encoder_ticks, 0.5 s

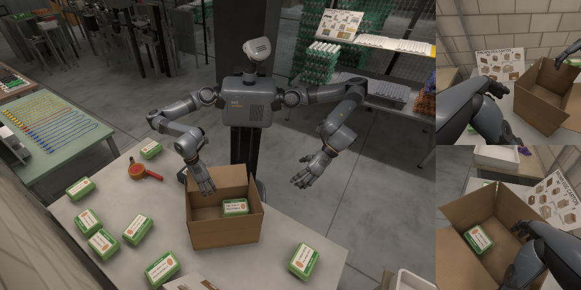R joints 45 68 -32 120 90 -87 29, 490 -175 336, -44 0 -90, 77 51 -38, 96, tips 17 -31 113, 31 122 113, 6 124 114, -20 124 110. L joints 38 107 -28 125 129 -50 23, 478 228 409, -28 -47 -84, -94 32 13, 96, tips 17 13 122, 29 -105 124, 6 -107 125, -18 -107 121. Torso joints 746. Base. Camera 1135 -9 1154, -72 -11 -68, -12 99 -4
2555,2826,1686,3417,3075,1060,2381,96,17,-31,113,31,122,113,6,124,114,-20,124,110,2476,3269,1724,3472,3517,1481,2307,96,17,13,122,29,-105,124,6,-107,125,-18,-107,121,746,0,0,2048

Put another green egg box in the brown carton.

2275,3069,1977,3462,3342,1113,2144,96,17,-30,113,30,122,114,6,124,114,-19,123,110,2476,3268,1724,3471,3516,1481,2307,96,17,13,123,30,-107,124,6,-107,125,-18,-107,121,746,0,0,2048
